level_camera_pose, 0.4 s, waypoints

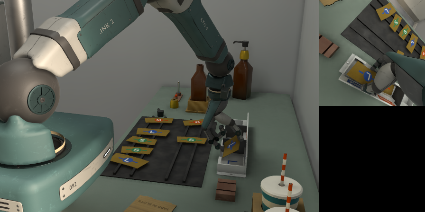R 203 466 1022, 60 78 -17, -72 62 32, 33, tips 14 13 125, 15 77 126, 6 43 69. Base. Camera 526, 0 33 95, 100 0 0
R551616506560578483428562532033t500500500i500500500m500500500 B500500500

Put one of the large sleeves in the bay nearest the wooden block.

R550624506561578483429563532018t500502500i500498500m500500501
